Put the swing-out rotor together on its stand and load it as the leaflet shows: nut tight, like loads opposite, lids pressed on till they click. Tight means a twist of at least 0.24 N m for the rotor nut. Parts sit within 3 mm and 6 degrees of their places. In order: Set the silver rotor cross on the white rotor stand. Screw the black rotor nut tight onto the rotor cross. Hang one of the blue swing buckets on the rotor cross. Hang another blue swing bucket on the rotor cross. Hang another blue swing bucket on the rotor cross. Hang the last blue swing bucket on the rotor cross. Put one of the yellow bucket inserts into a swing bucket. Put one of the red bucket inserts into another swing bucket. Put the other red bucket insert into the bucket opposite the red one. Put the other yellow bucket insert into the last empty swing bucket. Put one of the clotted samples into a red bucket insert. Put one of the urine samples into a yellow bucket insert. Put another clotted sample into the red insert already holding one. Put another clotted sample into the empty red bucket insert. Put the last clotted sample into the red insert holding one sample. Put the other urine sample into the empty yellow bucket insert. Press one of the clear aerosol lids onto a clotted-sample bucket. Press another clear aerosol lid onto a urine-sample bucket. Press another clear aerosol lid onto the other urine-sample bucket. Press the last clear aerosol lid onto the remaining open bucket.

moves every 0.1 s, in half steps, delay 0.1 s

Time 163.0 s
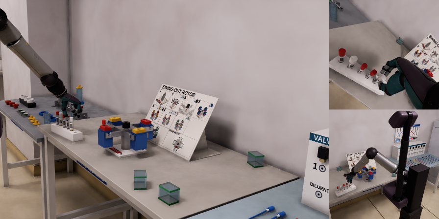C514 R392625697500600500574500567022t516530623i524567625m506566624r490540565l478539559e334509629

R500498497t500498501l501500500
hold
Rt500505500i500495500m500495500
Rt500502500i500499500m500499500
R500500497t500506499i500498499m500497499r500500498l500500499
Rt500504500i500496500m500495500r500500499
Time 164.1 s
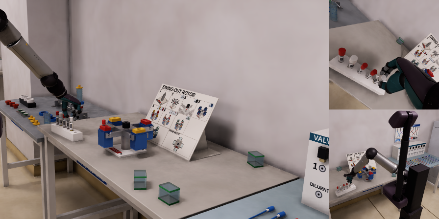C514 R392626697500600500574500567015t515532625i524561625m506561626r490540566l479539560e334509629

R500490497t500507498i499499499m500498499r500500498l500501498
R500476497t501510497i499497499m500496498r500500497l501500497
R500450497r500500497l501501497
R502424497i499495499m500495498r500500497l501501497
R513404493r500500497
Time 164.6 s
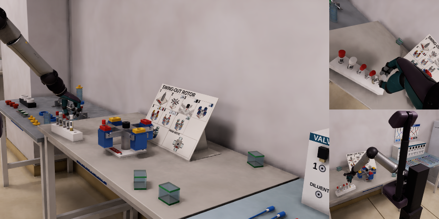C514 R392622697500600500574500567013t515533624i523562625m506561625r490540563l479540557e334508628

R528396486r500500497l500500498
R556404477500504500500t500509497r500500497l500500498
R582418470500506500500
R605434462500508500500r500501497l500501498
R619442458500508500500
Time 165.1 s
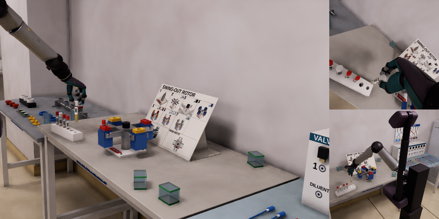C514 R401604694500600500575500566013t515533624i523561625m507561625r490540559l479540554e339497619

R625448455500508500500
R628448455502508501500m499495498r500501499l500501498
R628450455502508501500
R628450455501508498500
R624456454501508498500r499501499
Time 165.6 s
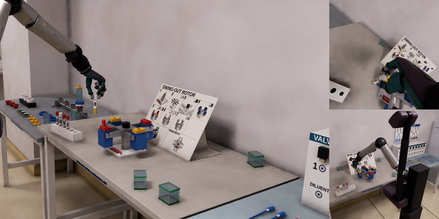C514 R426594686500600500579500562012t515534624i523561625m506561625r490542557l478542551e355493612

R616464458501508498500
R594484464500508500500
R569502473
R541514483
R520516490
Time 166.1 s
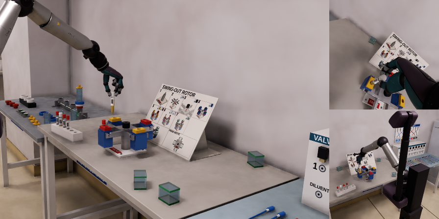C514 R445590679500600500582500558012t515534624i523561625m506561625r489542556l478542551e367494608

R506512495
hold
R501502496
hold
hold
R498502496504500498500
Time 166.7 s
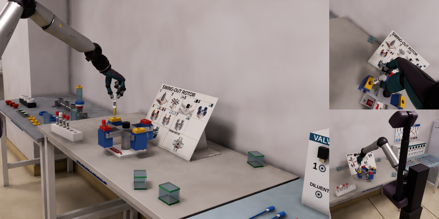C514 R447592679500600500582500557012t515534624i523561625m506561625r489542556l478542551e369495609

R498508496507500498500
R498516496507500498500
R499524494506500499500
R498542496
R500558497
